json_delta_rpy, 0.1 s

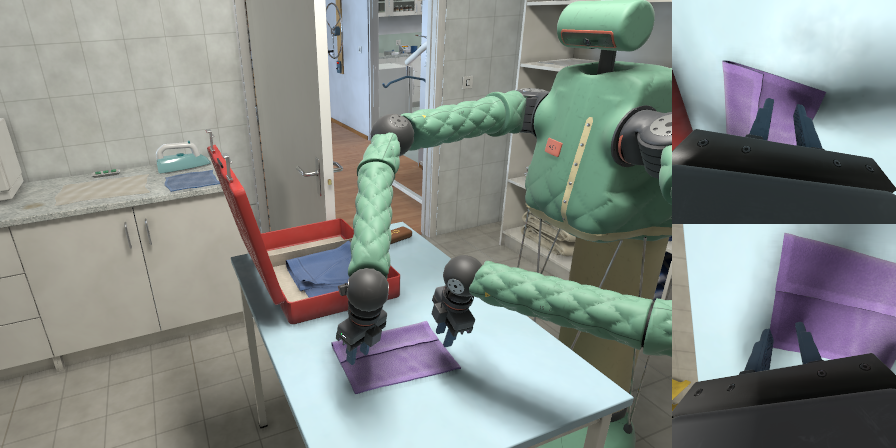R 875 176 74, 2 -25 -97, -93 -35 7, 33. L 656 197 71, -1 -29 -96, 7 95 -29, 29. Base. Camera 1218 1010 808, -31 -86 -41, -93 36 -4

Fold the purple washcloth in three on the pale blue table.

{"right": {"position": {"x": 0.3, "y": 2.1, "z": 0.3}, "rotation": {"roll": 1.0, "pitch": 0.9, "yaw": 3.5}}, "left": {"position": {"x": 0.3, "y": 2.0, "z": 0.8}, "rotation": {"roll": 0.8, "pitch": 0.2, "yaw": 0.0}, "grip": 0.29}}
